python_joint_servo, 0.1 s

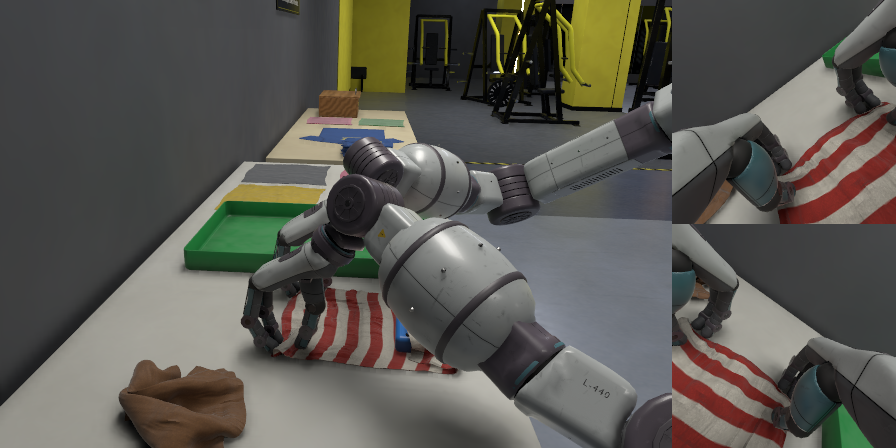R joints 73 31 -48 98 30 -81 42, 818 -112 21, 0 0 -100, 100 6 0, 26, tips 22 33 153, 30 83 155, 6 75 154. L joints 69 23 -41 96 24 -84 36, 824 77 21, 1 0 -100, -100 9 -1, 20, tips 21 -34 153, 30 -74 155, 6 -75 155. Torso joints 453. Base. Camera 701 849 465, 6 -95 -32, -100 -7 2
right.servo_j([1.273, 0.538, -0.834, 1.712, 0.515, -1.413, 0.738])
right.gripper.move(0.026)
right.move_thumb(0.022, 0.033, 0.153)
right.move_index(0.030, 0.083, 0.155)
right.move_middle(0.006, 0.075, 0.154)
left.servo_j([1.207, 0.406, -0.712, 1.680, 0.417, -1.461, 0.625])
left.gripper.move(0.020)
left.move_thumb(0.021, -0.034, 0.153)
left.move_index(0.030, -0.074, 0.155)
left.move_middle(0.006, -0.075, 0.155)
torso.move(0.453)
base.move(0.000, 0.000, 0.000)

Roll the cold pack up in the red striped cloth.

right.servo_j([1.271, 0.539, -0.835, 1.716, 0.518, -1.421, 0.738])
right.gripper.move(0.018)
right.move_thumb(0.022, 0.035, 0.153)
right.move_index(0.030, 0.077, 0.154)
right.move_middle(0.006, 0.070, 0.154)
left.servo_j([1.200, 0.409, -0.713, 1.689, 0.413, -1.462, 0.628])
left.gripper.move(0.010)
left.move_thumb(0.021, -0.038, 0.153)
left.move_index(0.030, -0.067, 0.155)
left.move_middle(0.006, -0.070, 0.155)
